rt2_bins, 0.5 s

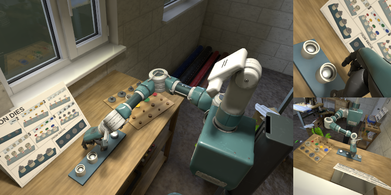R 548 111 74, 0 0 -100, 93 36 0, 41, tips 15 9 125, 15 85 126, 7 44 74, -10 40 65, -22 39 57. Base. Camera 118 525 889, 30 -70 -65, -90 -44 6

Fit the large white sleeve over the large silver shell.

0 140 39 138 128 129 108 142 128 128 128 128 128 128 128 128 128 128 128 128 128 128 130 128 128 128
